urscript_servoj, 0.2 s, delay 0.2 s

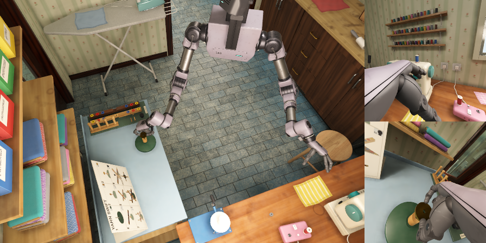R joints 17 11 72 -26 -84 89, 501 -466 113, 6 1 -100, 2 -100 -1, 23, tips 15 20 109, 23 72 110, 5 45 64, -12 42 56, -28 40 52. L joints 8 32 88 -21 -45 98, 589 559 294, 70 5 -71, -29 -89 -35, 96, tips 15 12 123, 26 -105 124, 5 -106 125, -16 -106 122, -40 -102 103. Torso joints 557. Base. Camera 1259 -16 1573, -53 -13 -84, -21 98 -1
servoj([0.2959, 0.1937, 1.2547, -0.4503, -1.4609, 1.5479]) # right
rq_move(193) # right
set_thumb([0.015, 0.020, 0.109]) # right
set_index([0.023, 0.072, 0.110]) # right
set_middle([0.005, 0.045, 0.064]) # right
set_ring([-0.012, 0.042, 0.056]) # right
set_little([-0.028, 0.040, 0.052]) # right
servoj([0.1335, 0.5505, 1.5341, -0.3624, -0.7890, 1.7174]) # left
rq_move(0) # left
set_thumb([0.015, 0.012, 0.123]) # left
set_index([0.026, -0.105, 0.124]) # left
set_middle([0.005, -0.106, 0.125]) # left
set_ring([-0.016, -0.106, 0.122]) # left
set_little([-0.040, -0.102, 0.103]) # left
set_torso([0.557])
set_base([0.000, 0.000, 0.0000])

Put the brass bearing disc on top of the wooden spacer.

servoj([0.2880, 0.1910, 1.2373, -0.4543, -1.4294, 1.5683]) # right
rq_move(233) # right
set_thumb([0.017, 0.033, 0.105]) # right
set_index([0.022, 0.060, 0.105]) # right
set_little([-0.027, 0.040, 0.052]) # right
